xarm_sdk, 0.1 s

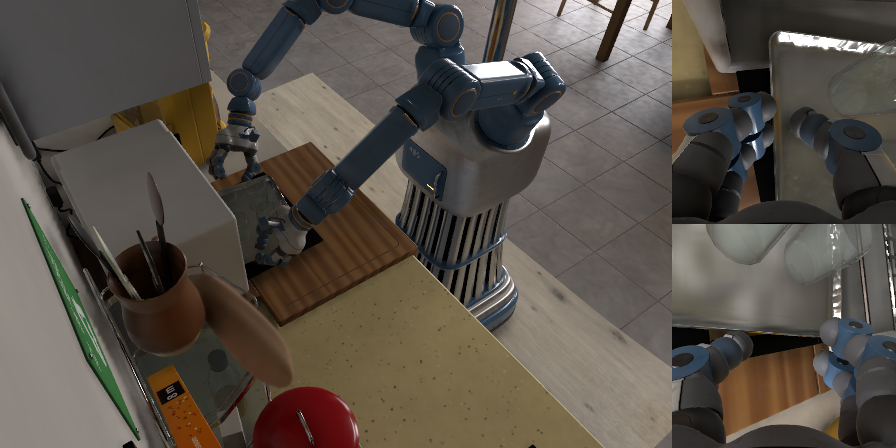R 697 -130 76, 50 53 -69, 85 -16 50, 48, tips 0 -35 115, 15 36 117, -15 36 117. L 748 125 69, 57 -33 -75, -16 -94 29, 10, tips 0 16 116, 15 -15 118, -12 -18 119. Camera 1062 863 988, -38 -57 -73, -83 56 0
right.set_servo_cartesian([697.4, -129.7, 75.9, 144.0, -32.0, 100.2])
right.set_gripper_position(359)
right.move_thumb(0.0, -35.4, 115.3)
right.move_index(15.4, 35.5, 117.3)
right.move_middle(-14.9, 35.7, 117.3)
left.set_servo_cartesian([748.2, 125.2, 68.9, 158.6, -36.2, 3.5])
left.set_gripper_position(73)
left.move_thumb(0.0, 16.0, 115.8)
left.move_index(15.2, -14.7, 117.5)
left.move_middle(-11.8, -18.2, 118.7)

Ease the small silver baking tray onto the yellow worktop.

right.set_servo_cartesian([683.8, -123.9, 72.5, 151.4, -35.7, 96.6])
right.set_gripper_position(380)
right.move_thumb(0.0, -37.8, 116.1)
right.move_index(15.3, 35.5, 117.3)
right.move_middle(-14.2, 35.6, 117.0)
left.set_servo_cartesian([730.7, 126.1, 68.6, 158.2, -35.9, 3.5])
left.set_gripper_position(59)
left.move_thumb(0.0, 16.3, 116.2)
left.move_index(15.2, -15.0, 117.7)
left.move_middle(-15.9, -12.9, 117.0)
